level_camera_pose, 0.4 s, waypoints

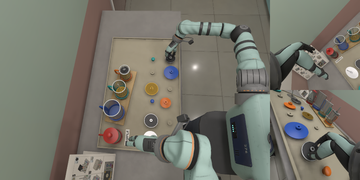R 173 937 539, 12 97 -23, -90 0 -44, 11, tips 13 22 105, 13 55 105, 6 37 62. L -4 543 4, 0 100 0, 100 0 -7, 81, tips 13 10 103, 18 -89 104, 3 -90 105. Base. Camera 1854, -6 95 32, 100 7 0
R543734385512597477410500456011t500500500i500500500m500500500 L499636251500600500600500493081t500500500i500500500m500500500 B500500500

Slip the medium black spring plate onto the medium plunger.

R543735385512597477410500456002t500508498i500494499
